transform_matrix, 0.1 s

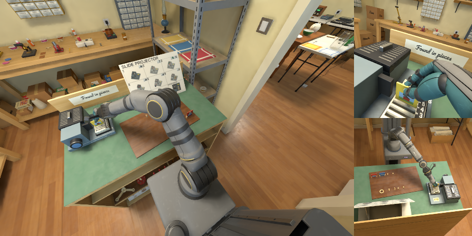R 587 316 102, 8 55 -83, 100 -1 9, 0, tips 13 34 105, 20 46 106, 6 45 105. Base. Camera 5 121 640, 53 -31 -79, -51 -86 0
matrix: -0.037 0.996 0.082 0.587 0.833 -0.014 0.553 0.316 0.551 0.089 -0.829 0.102; gripper: 0.000; thumb: 0.013 0.034 0.105; index: 0.020 0.046 0.106; middle: 0.006 0.045 0.105
base: 0.000 0.000 0.000

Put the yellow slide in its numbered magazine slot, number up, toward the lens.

matrix: -0.036 0.996 0.080 0.587 0.824 -0.016 0.566 0.314 0.565 0.086 -0.820 0.098; thumb: 0.014 0.043 0.102; index: 0.019 0.042 0.104; middle: 0.005 0.041 0.104
